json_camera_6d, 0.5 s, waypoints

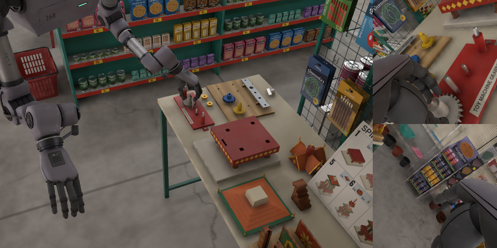R -310 197 965, -6 92 39, 62 34 -71, 96, tips 15 -12 123, 26 105 124, 5 106 125, -16 106 122, -40 102 103. L 14 -118 1652, 1 78 63, -99 -8 11, 35, tips 14 -22 124, 23 -71 125, 5 -71 125, -11 -40 66, -27 -38 59. Base. Camera 1065, 1 -74 -67
{"right": {"position": [-0.310, 0.197, 0.965], "rotation": [0.786, -0.196, 0.586, 0.615, 0.343, -0.710], "gripper": 0.096, "thumb": [0.015, -0.012, 0.123], "index": [0.026, 0.105, 0.124], "middle": [0.005, 0.106, 0.125], "ring": [-0.016, 0.106, 0.122], "little": [-0.040, 0.102, 0.103]}, "left": {"position": [0.014, -0.118, 1.652], "rotation": [-0.134, 0.620, -0.773, -0.991, -0.077, 0.111], "gripper": 0.035, "thumb": [0.014, -0.022, 0.124], "index": [0.023, -0.071, 0.125], "middle": [0.005, -0.071, 0.125], "ring": [-0.011, -0.040, 0.066], "little": [-0.027, -0.038, 0.059]}, "base": [0.000, 0.000, 0.000]}

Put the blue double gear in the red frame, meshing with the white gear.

{"right": {"position": [-0.310, 0.197, 0.965], "rotation": [0.786, -0.196, 0.586, 0.615, 0.343, -0.710], "gripper": 0.096, "thumb": [0.015, -0.012, 0.123], "index": [0.026, 0.105, 0.124], "middle": [0.005, 0.106, 0.125], "ring": [-0.016, 0.106, 0.122], "little": [-0.040, 0.102, 0.103]}, "left": {"position": [0.021, -0.157, 1.618], "rotation": [-0.125, 0.621, -0.774, -0.992, -0.070, 0.104], "gripper": 0.035, "thumb": [0.015, -0.022, 0.124], "index": [0.023, -0.071, 0.125], "middle": [0.005, -0.071, 0.125], "ring": [-0.011, -0.040, 0.066], "little": [-0.027, -0.038, 0.059]}, "base": [0.000, 0.000, 0.000]}
